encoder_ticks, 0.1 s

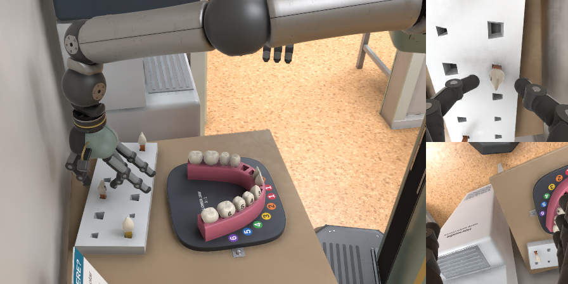R joints 118 12 -99 128 -70 20 118, 337 -1 271, 0 0 -100, 0 100 0, 126, tips 0 -75 145, 23 74 147, 0 74 147, -23 74 147. L joints 87 23 -115 46 -69 16 -62, 677 298 74, 1 0 -100, 100 3 1, 39, tips 0 29 145, 23 -101 130, 0 -27 147, -23 -103 129. Torso joints 784. Camera 364 1017 790, 9 -77 -63, -99 -12 2
3394,2181,921,3509,1251,2271,3390,126,0,-75,145,23,74,147,0,74,147,-23,74,147,3043,2308,745,2568,1264,2227,1345,39,0,29,145,23,-101,130,0,-27,147,-23,-103,129,784

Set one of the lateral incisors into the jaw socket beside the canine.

3394,2181,921,3510,1251,2271,3391,126,0,-75,145,23,74,147,0,74,147,-23,74,147,3030,2302,742,2554,1276,2228,1339,38,0,29,145,23,-103,129,0,-27,147,-23,-103,129,784
